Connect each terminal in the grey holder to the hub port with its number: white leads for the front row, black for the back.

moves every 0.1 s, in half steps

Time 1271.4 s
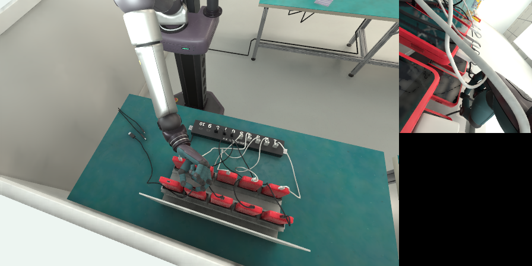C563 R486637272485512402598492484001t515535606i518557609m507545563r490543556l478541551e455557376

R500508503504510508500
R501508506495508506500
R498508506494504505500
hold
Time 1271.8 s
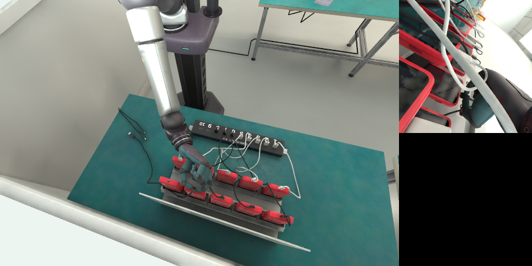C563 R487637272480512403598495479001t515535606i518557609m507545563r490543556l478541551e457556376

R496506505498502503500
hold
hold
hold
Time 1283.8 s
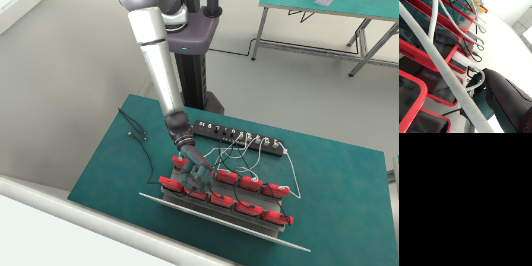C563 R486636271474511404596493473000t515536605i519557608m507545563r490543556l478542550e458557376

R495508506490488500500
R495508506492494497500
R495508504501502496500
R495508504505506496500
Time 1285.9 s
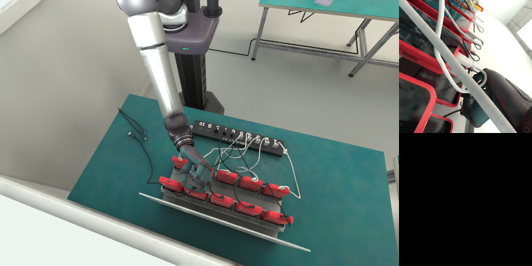C563 R486636271475509404596488474000t514536605i518557608m507545563r490543556l478542550e457559375

R494510505496490495500
R492510504499486494500
R492510504502486494500
R495510504504496498500
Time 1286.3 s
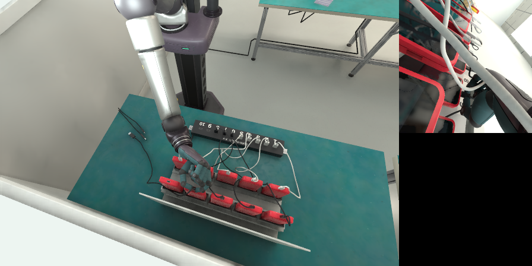C563 R486637271480507402597485479000t514537605i518557608m507545563r490543556l478542550e455560374

R495510504506504502500
R496510505505508504500
hold
hold
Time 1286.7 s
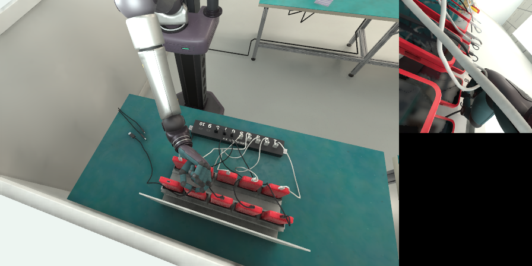C563 R486637271479509403596485477000t514537605i518557608m507545563r490543556l478542550e456559375

hold
hold
R496508502502508501500
R498510503502514501500
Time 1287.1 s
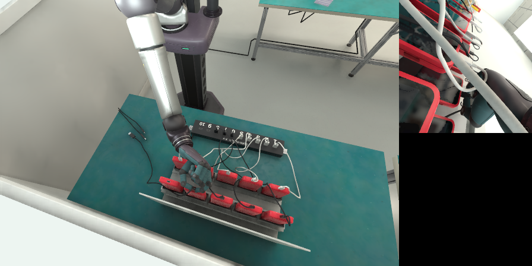C563 R486637271477509403596485476000t514537605i518557608m507545563r490543556l478542550e456559375

R498510503499518502500
R498512506498516503500
R497512508496506505500
R497512508497492508500
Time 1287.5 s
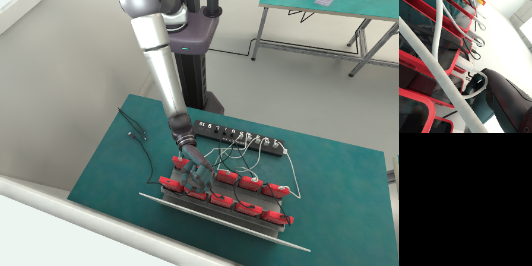C563 R486637271470508405594486470000t514537605i518557608m507545563r490543556l478542550e458559375

R495512506499480504500
R492512504503474502500e468510496
R492512504507474498500
R490512503508480496500
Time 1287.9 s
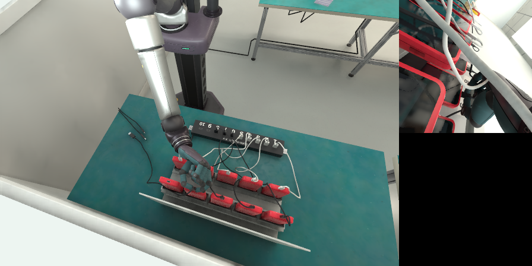C563 R486637271482508402597487481000t514537605i518557608m507545563r490543556l478542550e455560374

R493512502506494495500
R493512502504508495500
R495512504501516498500
R496512505500518503500
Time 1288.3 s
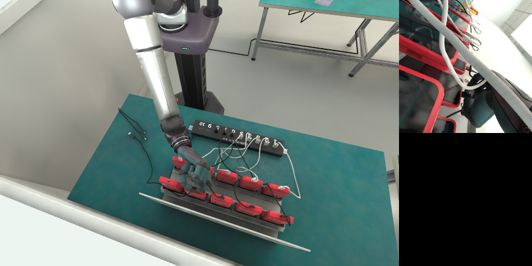C563 R486637271480510402597485479000t513537605i518557608m507545563r490543556l478542550e454560374

hold
R495512506
R495512506500502503500
hold
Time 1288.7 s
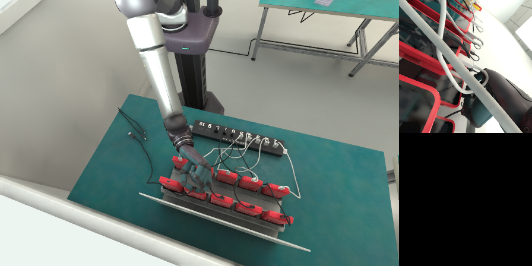C563 R486637271476509403596486475000t513537605i518557608m507545563r490543556l478542550e456560375

hold
hold
R494512505500492500500
R494510505500484497500
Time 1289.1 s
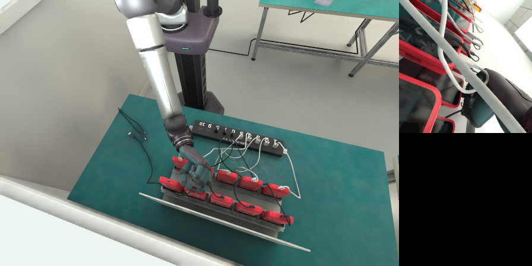C563 R486637271478509403596486477000t513537605i518557608m507545563r490543556l478542550e456560375

R492510504500478497500
R492510504500476497500
R492510504498476499500
R494512505500478497500
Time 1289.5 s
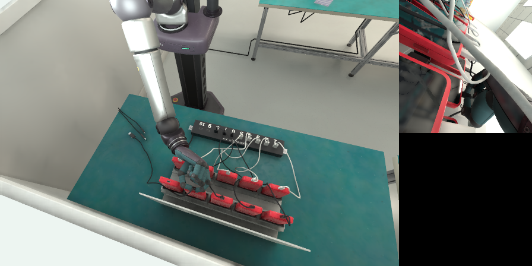C563 R486637271490508401598484488000t513537605i518557608m507545563r490543556l478542550e452561374

R494512505502484497500
hold
R494512505504498501500
R495512504504504505500
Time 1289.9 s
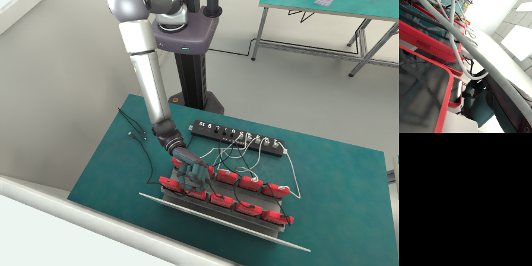C563 R486637271495509401598483493000t513537604i518557608m507545563r490543556l478542550e451562374

R495512504499508504500
R495512506495510504500
hold
R494512505498504499500
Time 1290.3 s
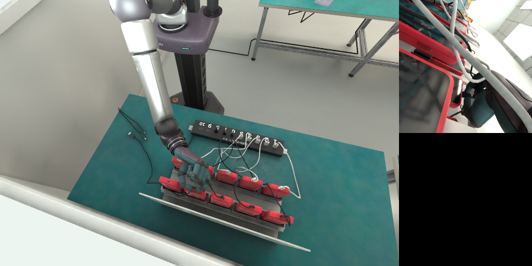C563 R486637271490507401598484489000t513537604i518557608m507545563r490543556l478542550e452562374

hold
hold
hold
R495512504502500501500
hold
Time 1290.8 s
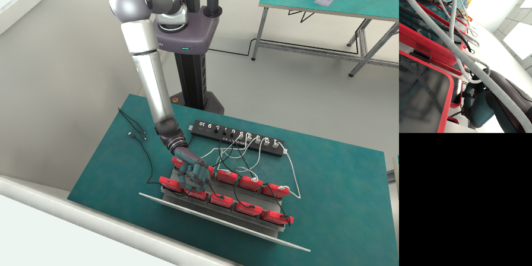C563 R486637271490508401598483489000t513537604i518557608m507545563r490543556l478542550e452562374

hold
hold
R494510505502502497500
R491510506503504492500
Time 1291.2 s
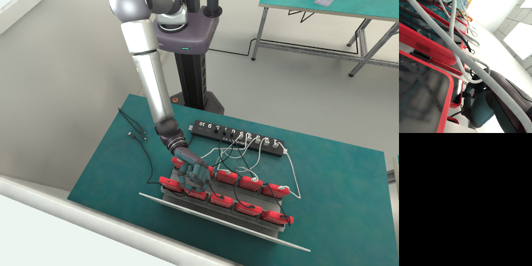C563 R486637271490508401598483489000t513537604i518557608m507545563r490543556l478542550e452562374

R491512506502504491500
R492512507496504495500
R492512507494504501500
R495512506494504508500
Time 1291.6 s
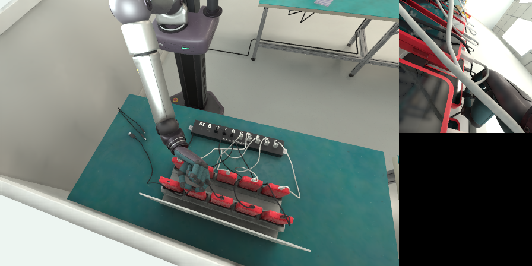C563 R486637271489508401597479487000t513537604i518557608m507545563r490543556l478542550e451563374

R498512506498504513500
R499512504500502517500
R499512504505502516500
R499508502508502513500
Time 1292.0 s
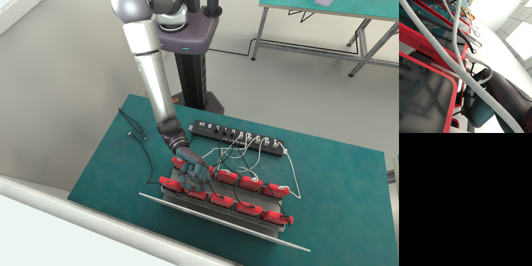C563 R486638271487506401598486486000t513537604i518557608m507545563r490543556l478542550e453562374

R498506503510502507500
R496506502509502502500
R493508502509502494500
R493508502506502489500
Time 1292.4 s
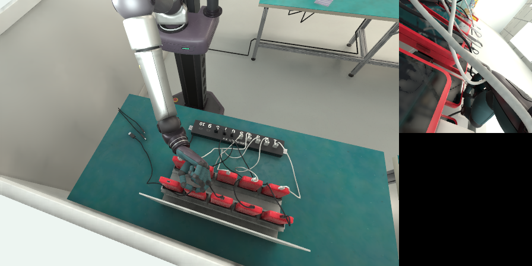C563 R486638271486510402598488485000t514537604i518557608m507545563r490543556l478542550e454560375

R492508504501502486500
R491508506496504485500
R491508506492504487500
R492508507490504493500
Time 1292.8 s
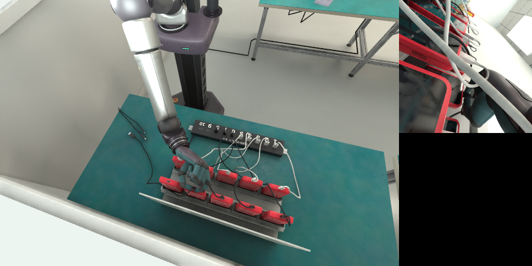C563 R486638271485510402597481483000t514537604i518557608m507545563r490543556l478542550e453561374

R495508506492504501500
R496508505494502508500
R499508504498502513500
R499508504501502516500
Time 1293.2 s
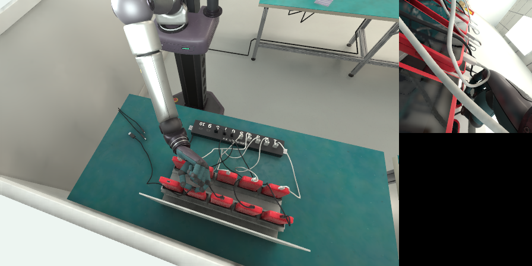C563 R486638271484506402597481483000t514537604i518557608m507545563r490543556l478542550e453562373

R500508503505502516500
R500508503508502513500
R499508502510502507500
R496508502509502502500
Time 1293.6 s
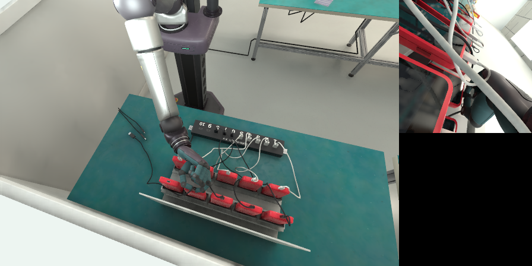C563 R486638271482508402598488482000t514537605i518557608m507545563r490543556l478542550e455560374

R496508502509502494500
R493508502506502489500
R494508505503502492500
R494508505498502499500
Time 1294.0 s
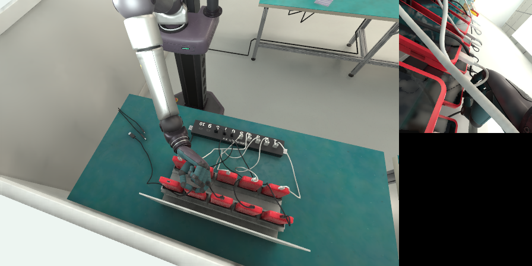C563 R486638271482512402597485480000t514537604i518557608m507545563r490543556l478542550e454560375

hold
hold
hold
hold
R498502503
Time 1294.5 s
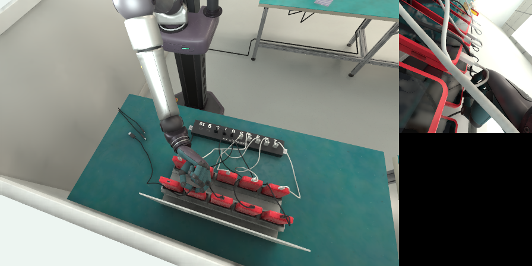C563 R486638271482510402597485480000t514537604i518557608m507545563r490543556l478542550e454560375

R498498503
R499498502500500500500t505511495i503487491m500499502r500499502l500499501
R498498503t504500500i501500497m500499506r500497506l501498505
Rt503493502i499508499m499499510r500498508l501498508
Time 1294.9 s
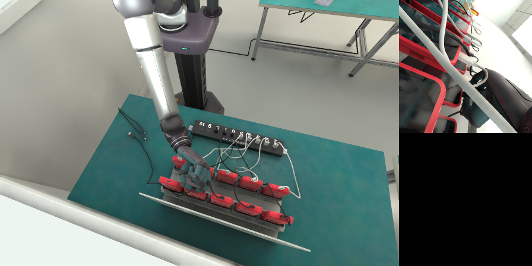C563 R486638271481511402597486480001t516536605i519559608m507544567r490541560l478540554e455560375

Rt503492501i499510500m499499509r500499507l501498506
Rt502491501i499509500l500499504
Rt500495500i499504500m500500502r500500502
Rt500499500i499500500
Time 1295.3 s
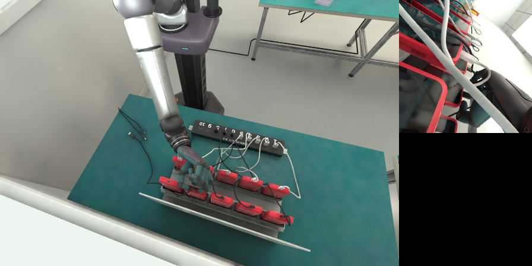C563 R486638271482511402597486480014t518526606i517568607m506543574r490541565l478539559e454560375

Ri500499500
Ri500499500
Ri500499500
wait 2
R501494513t499500500e493496502
R504488525
R507474545
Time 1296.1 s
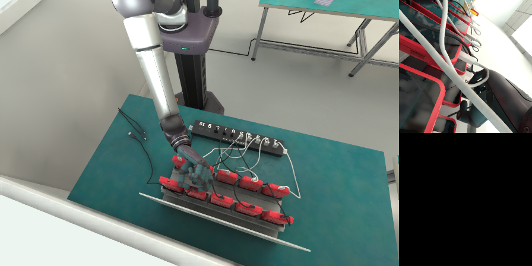C563 R486637272481511402597486480012t517528606i517567608m506543574r490541565l478539559e454559375

R510462557
R511448563
R509444559
R506454542
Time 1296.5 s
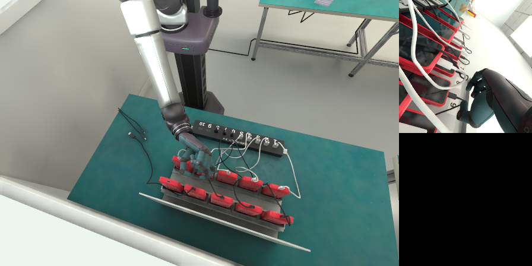C563 R488631281482511402597485480012t517527606i517567608m506543574r490541565l478539559e454551380

R504472525
hold
hold
hold
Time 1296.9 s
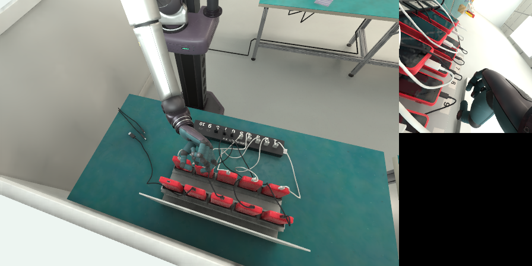C563 R488628283482511402597486480012t517527606i517567608m506543574r490541565l478539559e454547382

hold
R493480522506510499500
R486466542510520497500
R476460557516532495500
R467470562519540494500
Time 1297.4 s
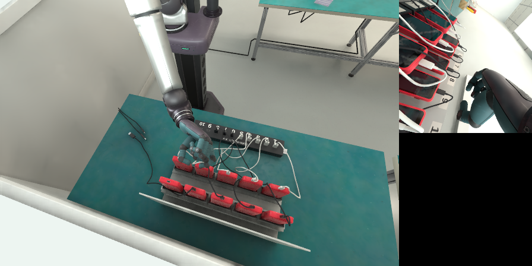C563 R487624288474515404595485472012t517527606i517567608m506543574r490541565l478539559e456542386

R455484561523544492500
R448496561524546491500
R438504561523546489500
R432510562521548488500
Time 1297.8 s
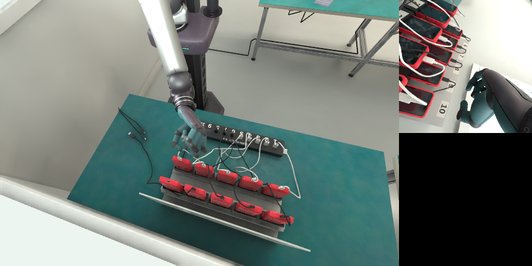C563 R479623297455527415585486450012t517527606i517567608m506543574r490541565l478539559e459533394

R429518562521548485500
R426522560521548485500
R425526559519546484500
R422528559517546483500
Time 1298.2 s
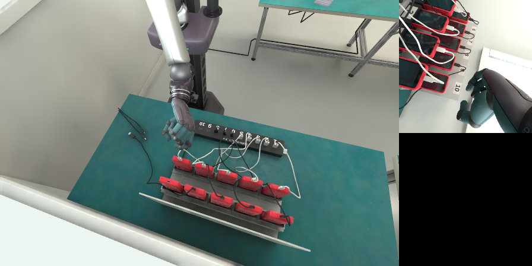C563 R467627306438539432569487429012t517527606i517567608m506543574r490541565l478539559e461530399

R420530558516546482500e495490514
R419532557517548480500e490494510
R417536556515548479500
R417540556514548478500
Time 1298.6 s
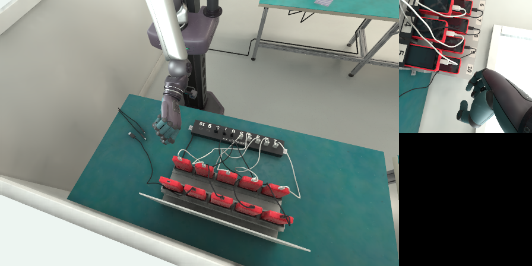C563 R455632315429551452549487414012t517527606i517567608m506543574r490541565l478539559e460528401

R415542554511548478500
R416542553509548477500
R416544553509546477500
R416546553508546476500
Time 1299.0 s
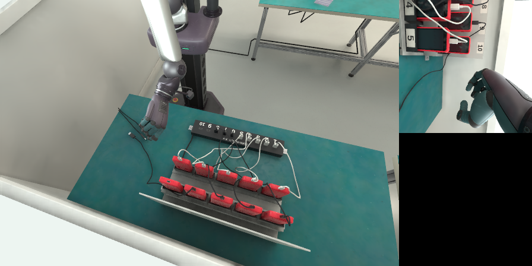C563 R442639324426562473525488404012t517527606i517567608m506543574r490541565l478539559e458529400

R415548552505546476500
R416548550503546475500
R417550548501548476500
R418552547501548476500
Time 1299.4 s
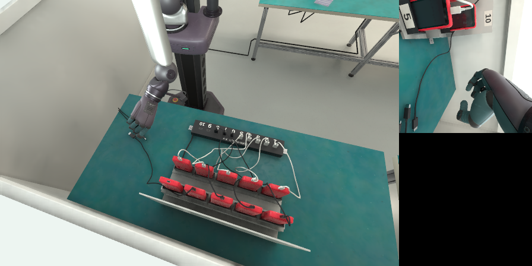C563 R430647332431572492500489401012t517527606i517567608m506543574r490541565l478539559e454530398

R421554546499546474500
R422554545498546476500
R426554543496546475500e454526481
R429556539493546475500e450530480
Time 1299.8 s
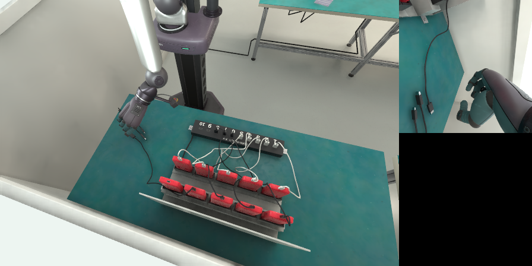C563 R419656339440580507474490404012t517527606i517567608m506543574r490541565l478539559e448534395

R433558537492546477500
R437562535491546478500
R445572531491540481500
R451578529492534484500
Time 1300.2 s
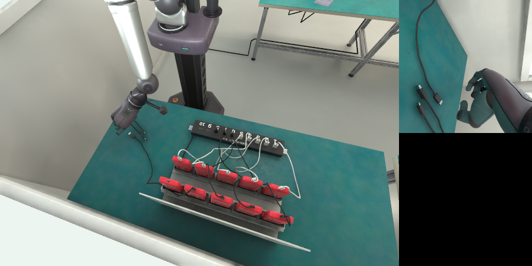C563 R410666344453587517451490413012t517527606i517567608m506543574r490541565l478539559e441539392

R467562521
R481538513496512495500
hold
hold
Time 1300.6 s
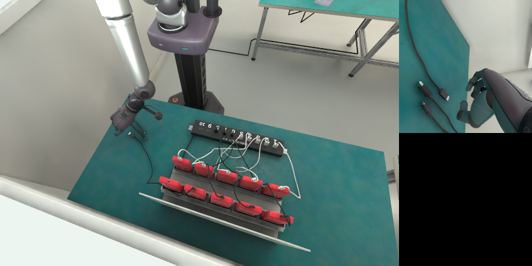C563 R406674347459589519443491419012t517527606i517567608m506543574r490541565l478539559e437545388

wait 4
R502500501
hold
hold
R505520496512502494500t500499500i500501500
R509542492524502488500
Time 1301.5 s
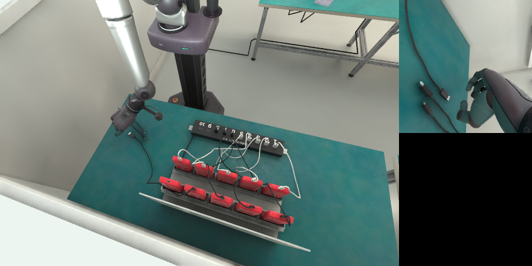C563 R406674347459589519442491419013t517527606i517567608m506543574r490541565l478539559e437545388

R512564487529502484500
R512572487525502486500
R509566492517502490500
R506554495
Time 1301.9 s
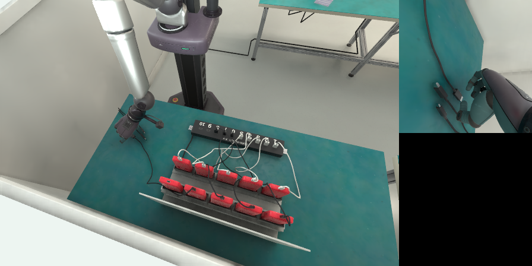C563 R408684345466588532441507419014t517527606i517568608m506543574r490541565l478539559e436552383

R503534500
hold
hold
Rt500505501i500496501
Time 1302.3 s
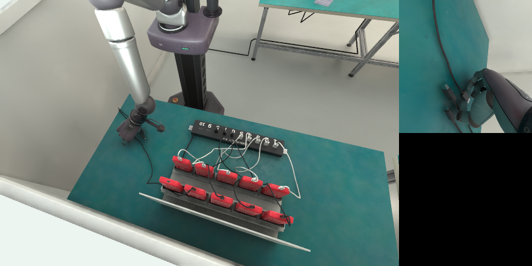C563 R408688345467588534441509420014t517527606i517567607m506543574r490541565l478539559e436556381

hold
hold
Ri501495500
hold
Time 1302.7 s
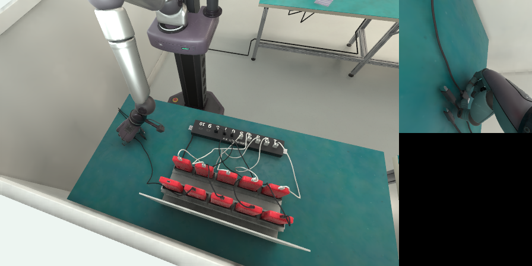C563 R408688344467588533441508420008t517531607i517565608m506543574r490541565l478539559e436556381

Rt501501499i501495500
Rt501497499i501495500
hold
Rt500497500i501495500
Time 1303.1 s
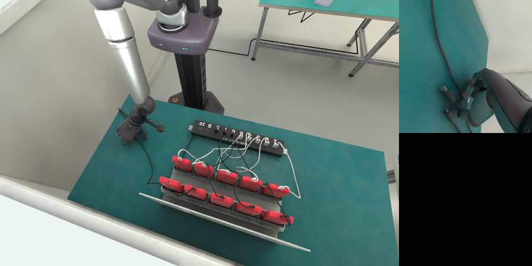C563 R408688344467588533441508420008t518530606i518562608m506543574r490541565l478539559e436556381

Ri501495500
hold
Ri501495500
Rt500502500i500498499m500500499
